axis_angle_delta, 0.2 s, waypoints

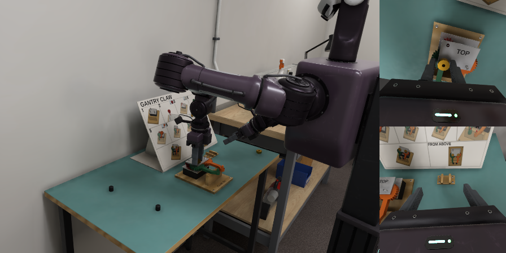R 461 -82 115, 74 20 -64, 26 -97 0, 90. L 441 145 88, -1 0 -100, 30 -95 0, 32. Base. Camera -265 914 604, 66 -67 -35, -69 -72 6

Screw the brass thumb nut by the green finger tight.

right position: 0.0 0.0 0.0; rotation: -0.89 -0.46 0.08 0.1
left position: 0.0 0.0 0.0; rotation: 0.00 -0.02 1.00 28.6
